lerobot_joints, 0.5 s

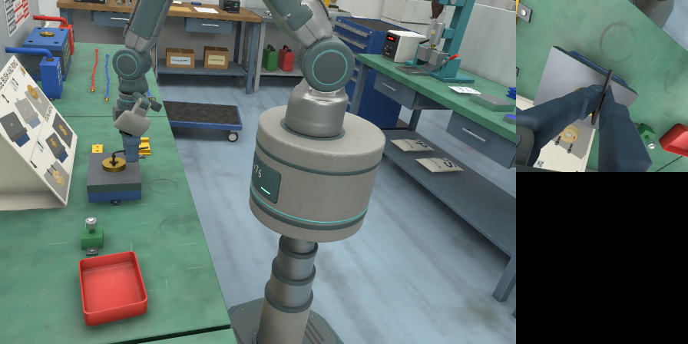R joints 24 40 119 10 20 -37, 466 -180 98, 4 4 -100, -7 100 4, 0. Torso joints 289. Camera 677 834 620, -45 -76 -47, -88 45 12
{"j1.pos": 24.2, "j2.pos": 39.8, "j3.pos": 119.0, "j4.pos": 9.8, "j5.pos": 20.1, "j6.pos": -37.4, "grip.pos": 0, "t1.pos": 288.9}

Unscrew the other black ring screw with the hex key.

{"j1.pos": 26.8, "j2.pos": 42.6, "j3.pos": 111.7, "j4.pos": 6.9, "j5.pos": 27.3, "j6.pos": -82.8, "grip.pos": 0, "t1.pos": 288.9}
